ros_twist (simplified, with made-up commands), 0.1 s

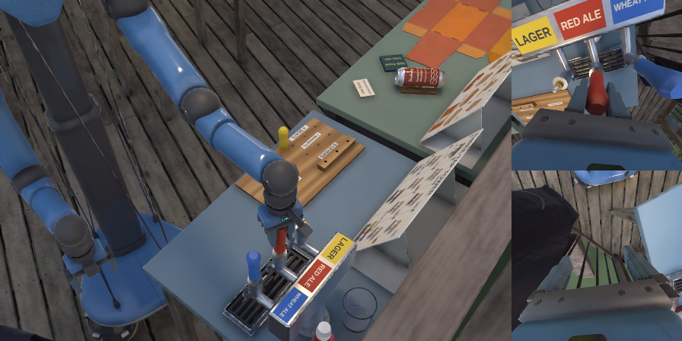R 478 -165 150, 0 0 -100, 0 100 0, 94. L 737 252 314, -1 0 -100, -15 -99 0, 34. Base. Camera 1289 -133 1341, -56 33 -76, 54 84 -4

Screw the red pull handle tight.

right_twist: {linear: {x: 0.000, y: 0.000, z: 0.000}, angular: {x: 0.00, y: 0.00, z: 0.00}}
right_gripper: {position: 0.094}
left_twist: {linear: {x: 0.000, y: 0.000, z: 0.000}, angular: {x: 0.00, y: 0.00, z: -0.60}}
left_gripper: {position: 0.000}
cmd_vel: {linear: {x: 0.000, y: 0.000}, angular: {z: 0.00}}
